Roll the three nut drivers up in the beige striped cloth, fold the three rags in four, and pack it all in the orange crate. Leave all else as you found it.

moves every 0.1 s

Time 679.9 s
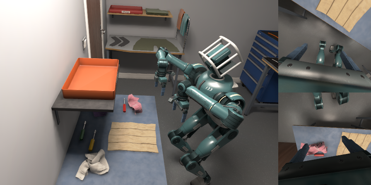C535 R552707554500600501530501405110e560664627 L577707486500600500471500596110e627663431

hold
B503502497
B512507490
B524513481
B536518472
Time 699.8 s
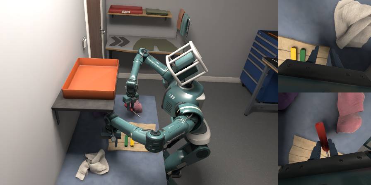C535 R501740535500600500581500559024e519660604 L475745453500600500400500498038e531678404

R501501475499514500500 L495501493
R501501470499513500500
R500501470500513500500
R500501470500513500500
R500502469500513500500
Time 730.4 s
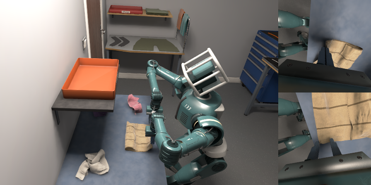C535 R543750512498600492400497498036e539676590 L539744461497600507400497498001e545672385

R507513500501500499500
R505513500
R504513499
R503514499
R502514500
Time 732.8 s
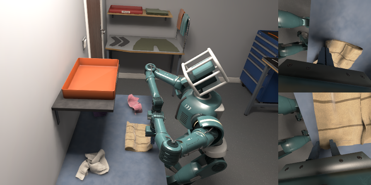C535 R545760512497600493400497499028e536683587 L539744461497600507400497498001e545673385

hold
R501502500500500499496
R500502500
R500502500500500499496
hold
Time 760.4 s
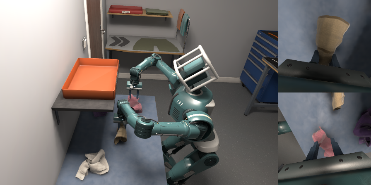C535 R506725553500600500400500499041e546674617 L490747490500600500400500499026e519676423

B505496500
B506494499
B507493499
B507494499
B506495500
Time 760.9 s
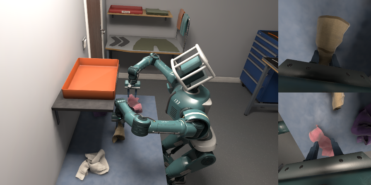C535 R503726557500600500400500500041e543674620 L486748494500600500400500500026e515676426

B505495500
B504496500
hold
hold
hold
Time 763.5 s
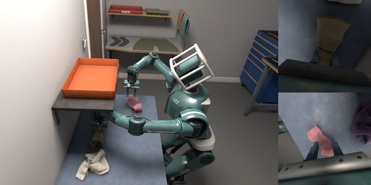C535 R502726558500600500400500500041e541674621 L451753485495600500400495499026e510686436

L483503500500500503500
L482503500
L483503500500500502500
L484502499
L490501499
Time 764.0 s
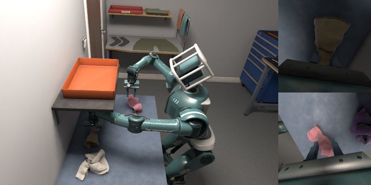C535 R502726558500600500400500500041e541674621 L442755485492600500400492499026e510690444

L497500500500500501500
hold
L500499500
hold
hold
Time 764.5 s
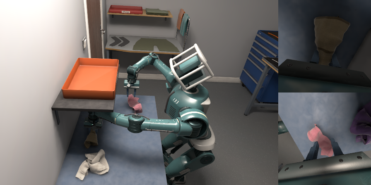C535 R502726558500600500400500500041e541674621 L442755485491600500400491499026e510690445

hold
L498500500500500503500
L497501500500500506500
L497502500500500507500
L498502500500500507500
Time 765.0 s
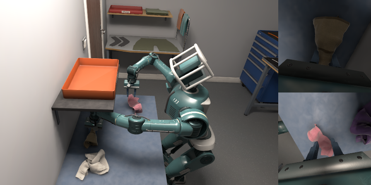C535 R502725558500600500400500500041e541674621 L440755485483598500402483499026e510689442

L498502500500500506500
L498502500500500506500
L498501500
hold
hold
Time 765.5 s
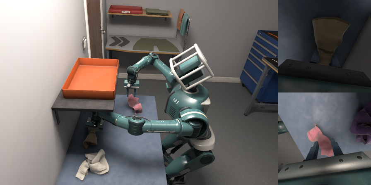C535 R502726558500600500400500500041e541674621 L440756485476597499403476499026e510688438

hold
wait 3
L501500500500500500510
L501500500500500500504
hold
hold
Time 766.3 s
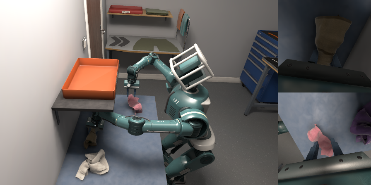C535 R502726558500600500400500500041e541674621 L440756485476597499403476499030e510688438

hold
hold
L500499500500500500515
hold
hold
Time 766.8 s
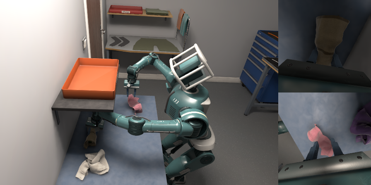C535 R502726558500600500400500500041e541674621 L440755485476597499403476499040e510687438

hold
L500500500500500500515
hold
hold
hold
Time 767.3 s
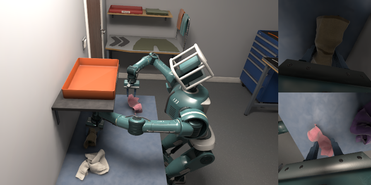C535 R502726558500600500400500500041e541674621 L440755485476597499403476499060e510687438

L501499500500500500515
hold
hold
hold
hold
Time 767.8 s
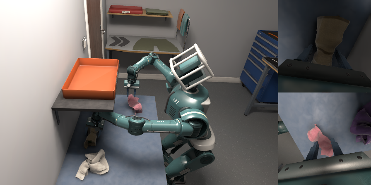C535 R502726558500600500400500500041e541674621 L440755485476597499403476499075e510687438

hold
L503490500
L506480500
L507475500
L506476500
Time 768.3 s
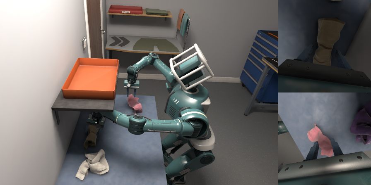C535 R502725558500600500400500500041e541674621 L442748485476597499403476499075e511683435

L506477501e504484495
L506479501e505484495
L504486500
hold
hold
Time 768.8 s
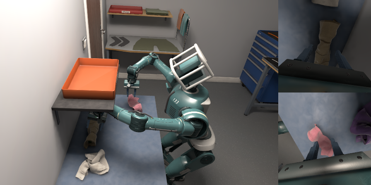C535 R502726558500600500400500500041e541674621 L445739485476597499403476499075e512677434

hold
hold
B499497500
B497493500
B495487500
B492482500
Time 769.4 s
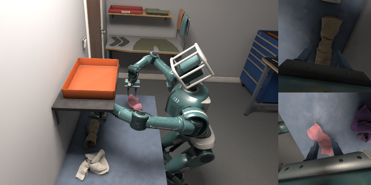C535 R503725562500600500400500500041e543674624 L446739489476597499403476499075e513677437

B490478501
B489474501
B488471501
B487468501
B486466501
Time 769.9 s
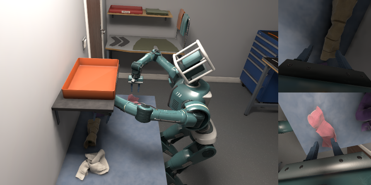C535 R510725577500600500400500499041e548674639 L453739504476597499403476499075e520677451

B485464500
B485464500
B485465501
B485466501
B486467501
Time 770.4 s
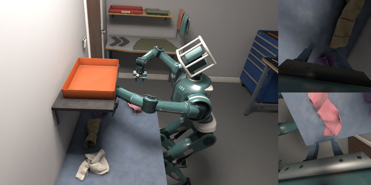C535 R518725597500600500400500499041e556674659 L461739523476597499403476499075e528677471

B488470501
B489473501
B490477500
B492481500
B494486500
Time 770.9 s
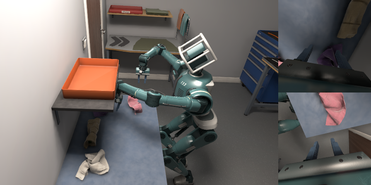C535 R523726610500600500400500499041e562674673 L467739537476597499403476499075e534677485

B496491500
hold
hold
hold
hold
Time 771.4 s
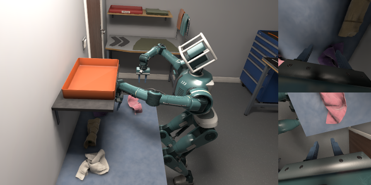C535 R524726611500600500400500499041e563674675 L467739538476597499403476499075e535677487

hold
R497506495499500500500 L517501503501500497493
R495512490498500500497 L534502507502500495486
R494514488498500500500 L540502508503500494500
R494514488498500500500 L540502508503500494489
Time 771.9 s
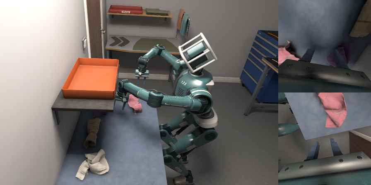C535 R521731607501600498400501499038e560676673 L481740541483599502401483498057e537675482

R494514488497500500500 L540502508503501493500
R494514488 L540502508503501493493
R494514488498500501500 L539502507502500493500
R494514488497500501496 L539502508502500493493
R494514488497500500500 L539501508503500493500e504496492
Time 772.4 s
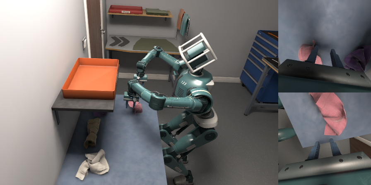C535 R518738601500600493400500499034e556679670 L504741545495600507400495499040e539674475

R494513489498500500500 L537501507503500494500
R497508493 L522501504
L507501502
hold
L500500500
R499501500 L500501500
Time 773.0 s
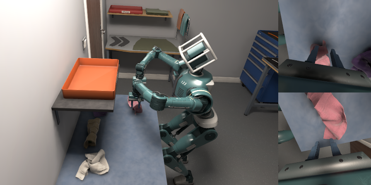C535 R517741598500600491400500499034e553680668 L511741546499600509400499498040e540673473

R499506500 L500507500
R499513501 L500513500
R499516501 L500516500
R500516501 L500516500500501500500
R499516501501500501500 L500516499
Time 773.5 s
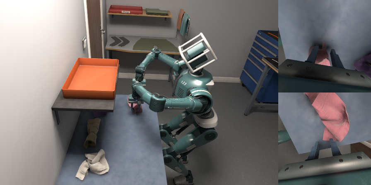C535 R517748598500600492400500499034e553683668 L512748546500600509400500499040e539676473

R499516500e497503497 L500516499
R500516500e498502498 L500515500
R500515500500500501500 L501515500
R500516500 L500516500
R500515500 L500515500
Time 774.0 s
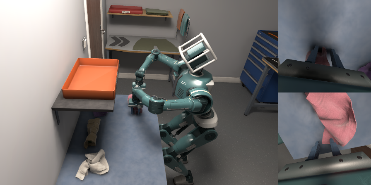C535 R516757598499600492400499499034e552686668 L512756546500600509400500499040e538681474

R499509501 L500509499
hold
R500500500
hold
hold
R500501500
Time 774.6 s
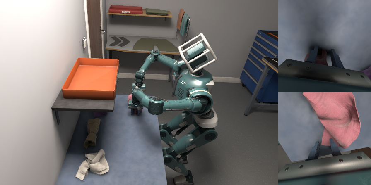C535 R516759599499600492400498499034e551687667 L512759546500600509400500499040e538682474

R500502500
R500502499
R500502499
R500502500
R500503500
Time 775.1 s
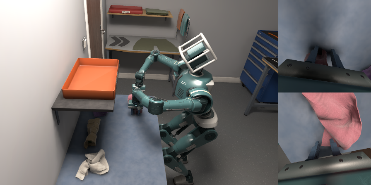C535 R516760598498600492400498499033e551687667 L512759546499600509400500499040e538682474

R500503500
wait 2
R500503500501500500496
hold
R501502501500500499494
R501502501499501499495
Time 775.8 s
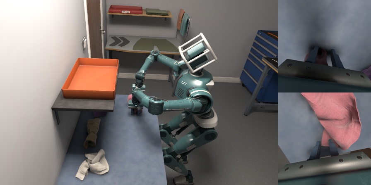C535 R516760598498600493400497498027e551687667 L512759546500600509400500499040e538682474

hold
R501503500
R501503500500500499496
hold
R501502500500500499494
